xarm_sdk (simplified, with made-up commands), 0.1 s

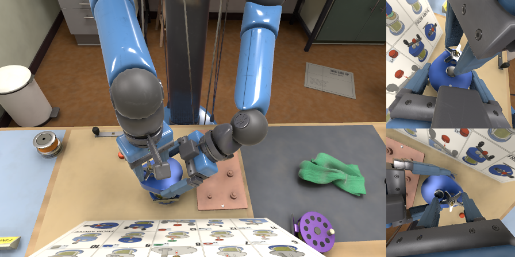R 543 -3 117, 0 0 -100, 67 -74 0, 49. L 538 26 79, 25 -75 -62, -95 -32 0, 86. Base. Camera 797 94 600, -61 -3 -79, -10 99 4
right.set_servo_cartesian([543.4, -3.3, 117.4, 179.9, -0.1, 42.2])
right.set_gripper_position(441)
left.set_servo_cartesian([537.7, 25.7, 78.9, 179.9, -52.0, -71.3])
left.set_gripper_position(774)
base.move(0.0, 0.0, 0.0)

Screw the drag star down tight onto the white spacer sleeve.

right.set_servo_cartesian([542.9, -4.0, 117.1, 180.0, -0.1, 42.3])
right.set_gripper_position(576)
left.set_servo_cartesian([537.7, 25.7, 78.6, 179.9, -51.9, -71.3])
left.set_gripper_position(702)
base.move(0.1, 0.0, 0.0)
